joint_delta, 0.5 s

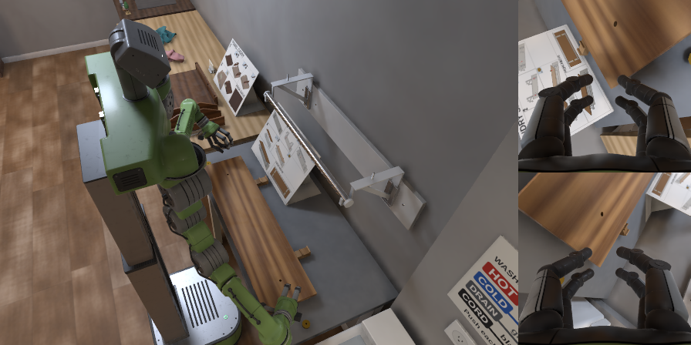R joints 71 -14 40 64 104 -143 -57, 338 -406 918, 54 56 -63, 37 51 78, 34, tips 19 -25 146, 18 25 146, -18 25 146, -18 -25 146. L joints 63 -9 37 64 97 -137 -50, 379 409 919, 48 -55 -68, -47 49 -73, 34, tips 19 25 146, 18 -25 146, -18 -26 146, -18 25 146. Torso joints 827. Base. Camera 18 -852 2144, 27 62 -74, 92 -39 0

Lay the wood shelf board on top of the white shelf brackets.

R535611370409413569377499t500500500i500500500m500500500r500501500 L542611362389464550309501t500500500i500500500m500500500r500500500 B500500500
